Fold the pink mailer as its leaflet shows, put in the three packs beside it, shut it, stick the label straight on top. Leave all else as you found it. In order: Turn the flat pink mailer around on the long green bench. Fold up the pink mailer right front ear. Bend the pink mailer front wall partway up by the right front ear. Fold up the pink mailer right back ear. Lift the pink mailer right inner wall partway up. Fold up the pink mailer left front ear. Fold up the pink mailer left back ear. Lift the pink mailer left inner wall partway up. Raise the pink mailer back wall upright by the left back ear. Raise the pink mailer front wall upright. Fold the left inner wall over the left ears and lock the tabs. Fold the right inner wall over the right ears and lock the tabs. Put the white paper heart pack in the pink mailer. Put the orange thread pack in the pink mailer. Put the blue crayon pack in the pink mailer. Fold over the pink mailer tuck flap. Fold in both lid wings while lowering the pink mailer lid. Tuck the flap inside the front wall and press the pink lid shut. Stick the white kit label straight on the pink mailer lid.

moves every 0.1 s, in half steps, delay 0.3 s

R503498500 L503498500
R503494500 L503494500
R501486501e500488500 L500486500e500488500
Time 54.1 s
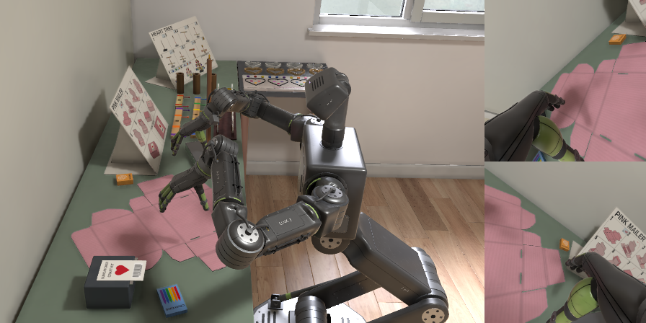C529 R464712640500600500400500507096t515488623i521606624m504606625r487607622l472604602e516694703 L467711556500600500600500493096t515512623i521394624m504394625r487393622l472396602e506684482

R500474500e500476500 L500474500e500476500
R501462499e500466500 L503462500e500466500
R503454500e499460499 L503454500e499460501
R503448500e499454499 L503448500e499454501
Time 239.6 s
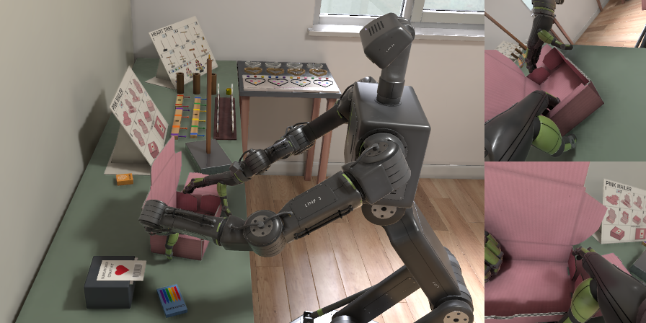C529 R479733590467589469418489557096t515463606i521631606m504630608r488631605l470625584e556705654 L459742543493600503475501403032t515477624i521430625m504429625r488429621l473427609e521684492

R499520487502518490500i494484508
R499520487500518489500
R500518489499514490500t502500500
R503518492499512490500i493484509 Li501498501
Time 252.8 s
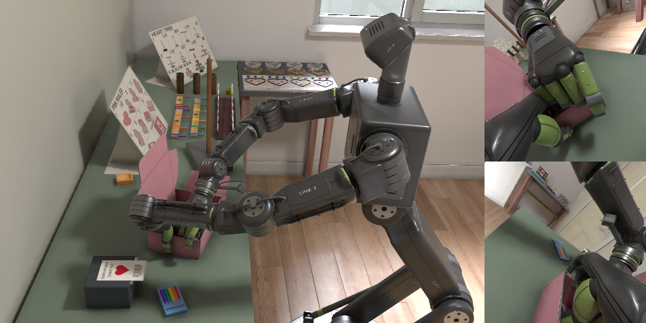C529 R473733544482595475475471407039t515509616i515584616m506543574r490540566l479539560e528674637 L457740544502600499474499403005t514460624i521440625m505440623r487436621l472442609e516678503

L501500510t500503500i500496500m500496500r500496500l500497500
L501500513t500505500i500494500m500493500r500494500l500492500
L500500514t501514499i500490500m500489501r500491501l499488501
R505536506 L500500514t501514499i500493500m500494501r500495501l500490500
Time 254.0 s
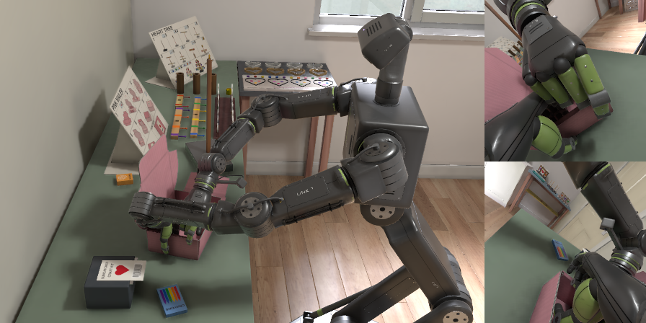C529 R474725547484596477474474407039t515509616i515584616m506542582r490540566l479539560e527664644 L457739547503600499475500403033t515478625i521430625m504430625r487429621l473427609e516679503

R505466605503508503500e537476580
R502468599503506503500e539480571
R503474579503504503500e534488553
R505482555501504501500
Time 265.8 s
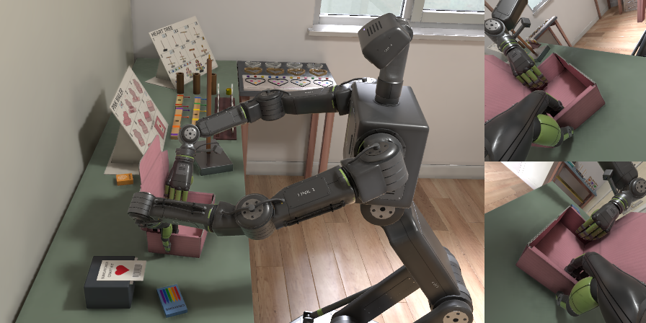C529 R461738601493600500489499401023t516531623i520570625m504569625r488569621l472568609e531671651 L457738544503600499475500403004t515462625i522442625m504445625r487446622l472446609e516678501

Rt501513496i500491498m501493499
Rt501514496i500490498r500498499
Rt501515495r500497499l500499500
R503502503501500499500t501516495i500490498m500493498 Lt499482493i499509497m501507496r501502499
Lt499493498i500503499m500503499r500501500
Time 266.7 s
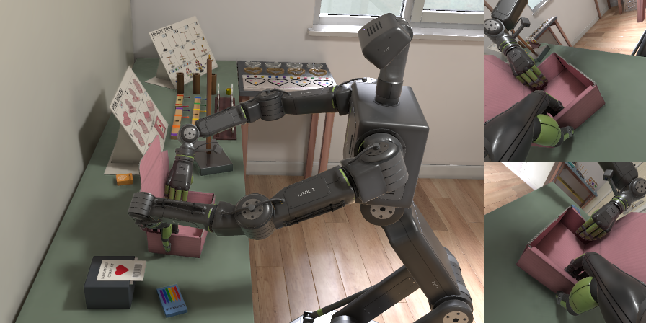C529 R461738601493600501489500401020t516532623i521567625m504567625r487566621l472565609e531671651 L457738544503600499475500403006t516463625i522441626m504444626r487446622l472446609e516678501

Lt499512499i500486499m500489499l500488500
L503498500t500508500i499493500m500493500r500490500l500491500
Lt500501500i499501500l500494500
Rt501516494i500490497m500493498r500499500l500498500 Ll500496500
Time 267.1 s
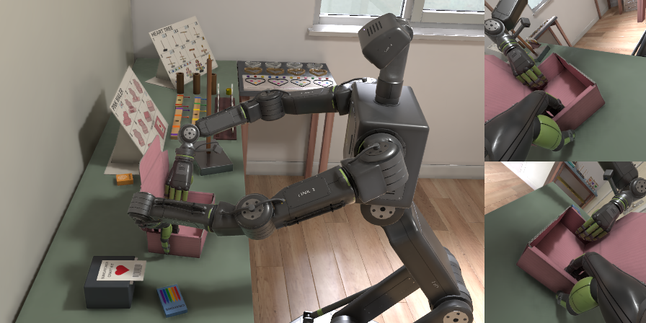C529 R461738601493600501489500401019t516533623i521567625m504566625r488566621l472565609e531671651 L457738544503600499475500403028t515475625i522430625m504432625r487437621l472434609e516678501

Lr500498500
hold
L503496500
L501486501501498501500
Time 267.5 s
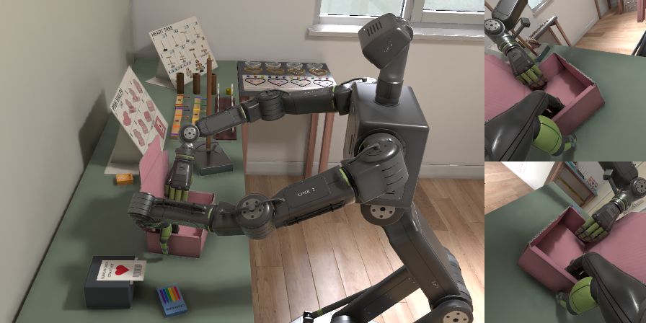C529 R461738602493600501489500401016t516534623i521565624m504565624r488565621l472563609e531671651 L457738544503600499475500403030t515476625i521430625m504431625r487431622l472428609e516678501

L500474500501496504500
L500458500501494507500e503490468
L499442499501490507500
L497428500503488509500
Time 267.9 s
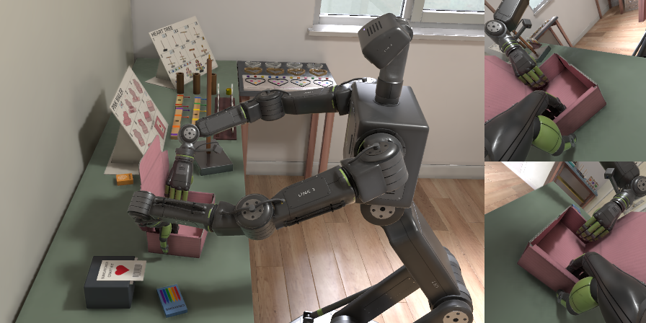C529 R461738602493600501489500401014t516535622i521564624m504564624r488565621l472563609e531671651 L456735545501600500476500403030t515476625i521431625m504431625r487430622l472428609e516678499

L500422500504488510500
L524420505511490509500
L552428509518494505500
L548454507
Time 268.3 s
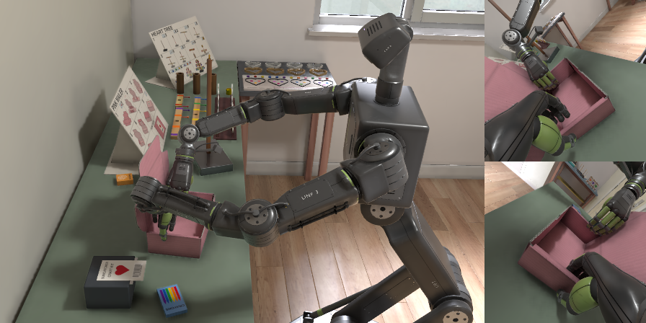C529 R461738602493600501489500401014t516535622i521564624m504564624r488565621l472563609e531671651 L455721545495600501484500401030t515476625i521431625m504431625r487430622l472428609e518675490

L523482504
L504496502501500499500
hold
Rt500513496m501495499r500499500 L501498501
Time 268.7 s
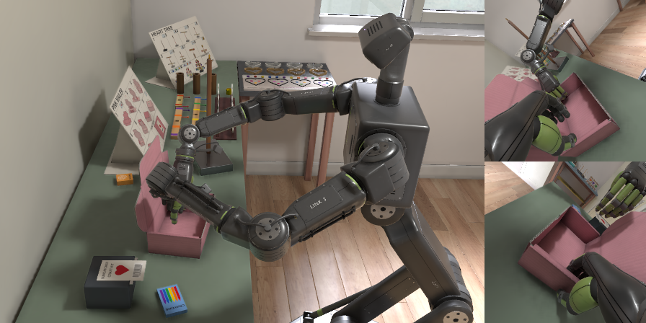C529 R461738601493600501489500401013t516536622i521564624m504564624r488565621l472563609e531671651 L463711546492599509487508401030t515476625i521431625m504431625r487430622l472428609e522677480

Lt500503500i500496501m500503498r500501500
Lt500513501i499484502m501515488r501510495l501505499
Lt500526501i496473501m501522472r502524479l505522490
Lt500531499i495472498m502522456r502529459l507533472
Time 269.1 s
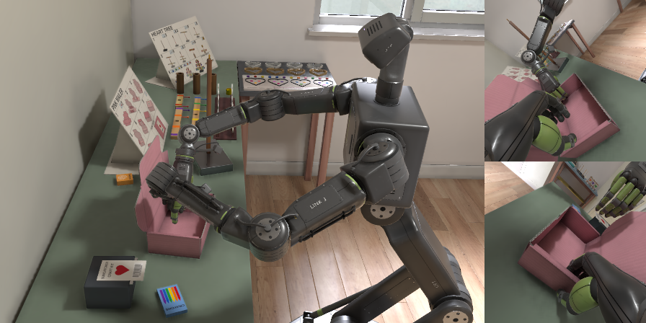C529 R461738602493600501489500401013t516536622i521564624m504563624r488564621l472563609e531671651 L463711546493599510487509401030t515476625i521430626m504431625r487430622l472428609e522677480

Lt500525497i495479496r501518454l505527456
Li498490497r501506470l501511463
Rt500514495m500494498r500499500l500499500 Lm500501494r500500485l500501481
Lm500499496r500500495l500498494
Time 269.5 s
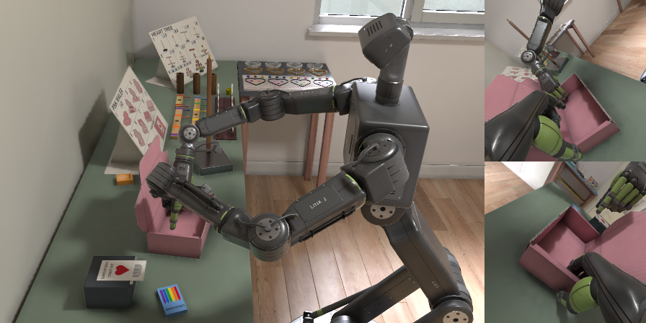C529 R461738602493600501489500401012t516536622i521563624m505563624r488564621l472563609e531671651 L463711546493599510487509401063t515507625i516400626m506457583r489461582l479461582e522677480

Lm500499496r500499497l500499497
Lr501500498
L504500507t500492502i499508502
L513504526503498500500t500488501i499511501r500500499l501500499
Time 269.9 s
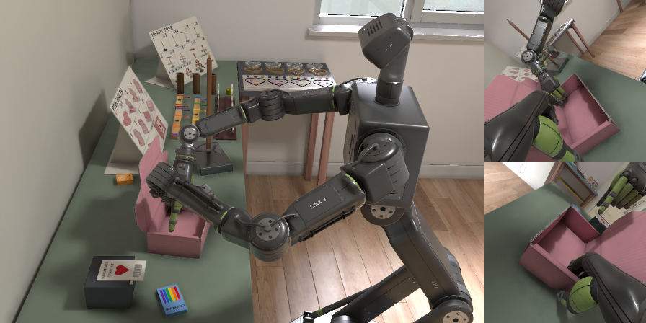C529 R461738602493600501489500401011t516537622i521563624m504562624r488563621l472562609e531671651 L463711546493599510487509401071t515512623i515395624m506457575r490460568l478461561e522677480

Rt500512496i500494499r500499500 L524508549506498500500t500488501i500512501e501512507
L534512569508498500500t500490498i500511495e502520514
L541518585510498499500t500491493i500510491e502526523
L542518589510498499500t500494495i500506493
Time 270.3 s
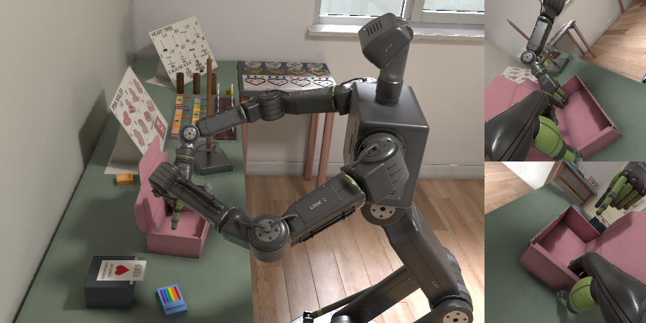C529 R461738602493600501489500401010t516537622i521562624m504562624r488563621l472562609e531671651 L466713553493599513488512401053t515500624i515407625m506457574r490460566l479461560e523678481

Ri500493498m500494499r500499500l500499500 L542518586510498499500t500496494i500502495
L542516586510498499500t500498498i500501500
L541518585510498499500t499499499i500500499
L535520582510498499500t498499498
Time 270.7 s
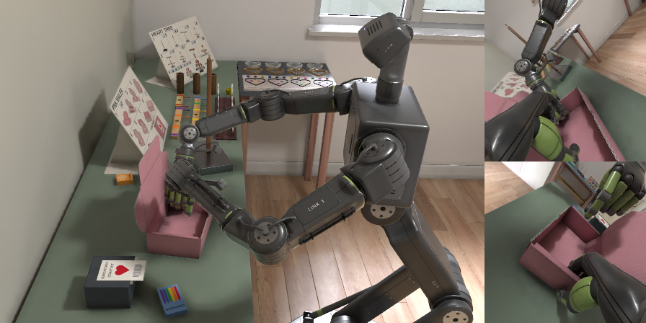C529 R461738602493600501489500401009t516538622i521562624m504561624r488562621l472562609e531670651 L475717572494598520490519402041t515492618i515416617m506457574r490460566l479461560e523684486

L530526576508498500500t500499498
L515538563506498500500
L501546548t501500499
L496546531
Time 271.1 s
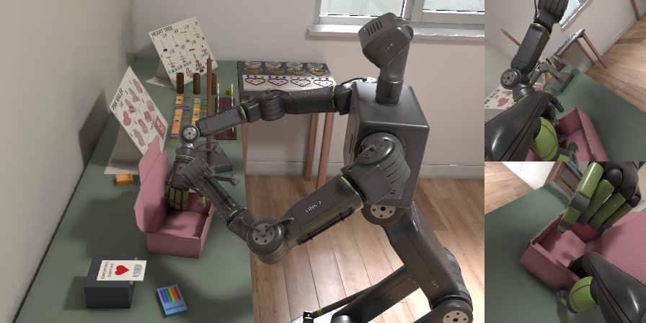C529 R461738602493600501489500401009t516537622i521561624m504561624r488562621l472561609e531670651 L481721588494597525491525404039t514491616i515416616m506457574r490460566l479461560e524690494

L498540515
L500526503
L500514497
L502510496
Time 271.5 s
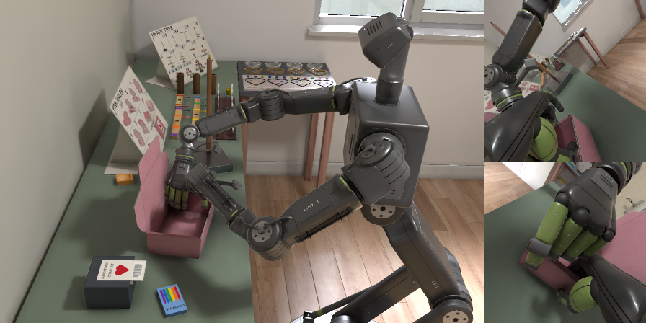C529 R461738602493600501489500401009t516537622i521561624m504561624r488562621l472561609e531670651 L481731596494596526491526404039t515490615i515416616m506457574r490460566l479461560e525694502

L500514494
L500516494m500500501
L502520496499500499500
R501500499t501513496m500494498r500499500l500499500 L500524494
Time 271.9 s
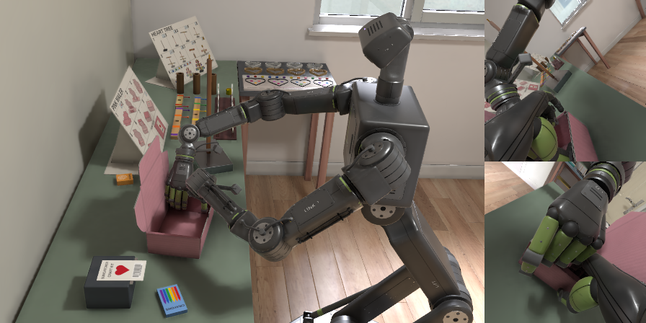C529 R461738602493600501489500401009t515537622i521562624m504561624r488562621l472561609e531671650 L481733596493596527491527404039t515490615i515416616m506456573r490460566l479461560e526695502

L502526493
L502530493
R501502499 L502534493m500502504
R501504499 L502538493m500502505
